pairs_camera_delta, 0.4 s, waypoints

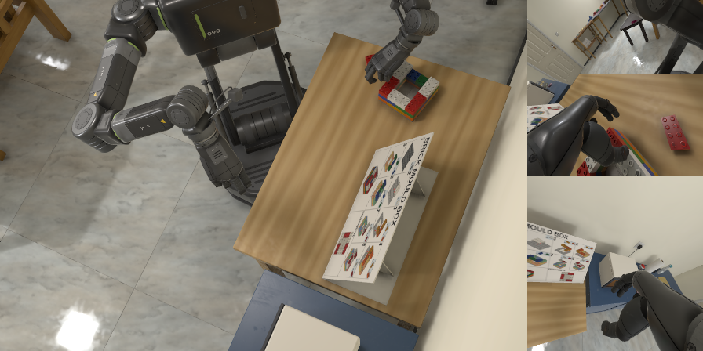R -64 -4 1466, 14 33 93, 51 78 -36, 54, tips 15 12 124, 23 81 125, 6 81 125, -10 40 66, -22 39 59. L 354 -309 1885, 15 33 93, 88 -48 3, 54, tips 15 -12 124, 24 -81 125, 6 -81 125, -10 -41 66, -21 -40 59. Base. Camera 1801, -15 -33 -93

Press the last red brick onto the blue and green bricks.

R: position x=+0 y=-2 z=+1 rotation rx=+0.3 ry=+0.1 rz=+0.0 grip=-1 thumb thumb_x=+0 thumb_y=+0 thumb_z=+0 index index_x=+0 index_y=+0 index_z=+0 middle middle_x=+0 middle_y=+0 middle_z=+0 ring ring_x=+0 ring_y=+0 ring_z=+0 little little_x=+0 little_y=+0 little_z=+0 | L: position x=-10 y=-47 z=+18 rotation rx=-6.4 ry=-13.7 rz=-38.4 grip=+1 thumb thumb_x=+0 thumb_y=+0 thumb_z=+0 index index_x=+0 index_y=-1 index_z=+0 middle middle_x=+0 middle_y=+0 middle_z=+0 ring ring_x=+0 ring_y=+0 ring_z=+1 little little_x=+0 little_y=+0 little_z=+0 | base forward=+0 left=+0 turn_left=+0.0
